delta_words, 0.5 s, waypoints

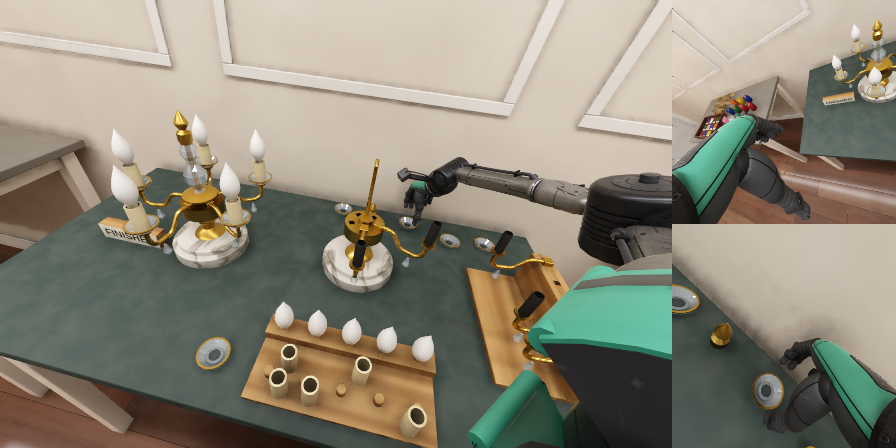R 273 465 658, -1 100 1, 1 -1 100, 70, tips 15 4 124, 24 89 125, 6 89 125, -10 40 66, -22 39 60. L -533 52 113, 0 100 0, 38 0 -93, 96, tips 15 12 123, 21 -106 124, 4 -106 125, -13 -107 122, -28 -104 102. Base. Head -34 32. Camera 517, 6 63 78, 100 -9 0

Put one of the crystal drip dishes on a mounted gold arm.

R left 1 down 35 close 6t500504500i500497500m500498500r500500500l500500500 L right 0 B500500500
